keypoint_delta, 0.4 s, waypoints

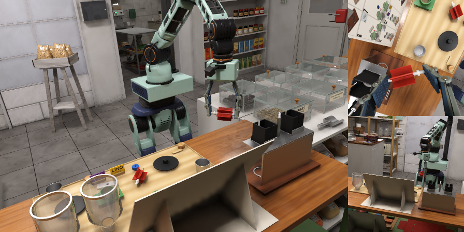R 144 387 878, 0 100 -1, -92 0 39, 85. Base. Camera 647, -3 41 91, 100 8 0

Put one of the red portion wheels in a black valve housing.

R642469528474499475529501524 B500500500
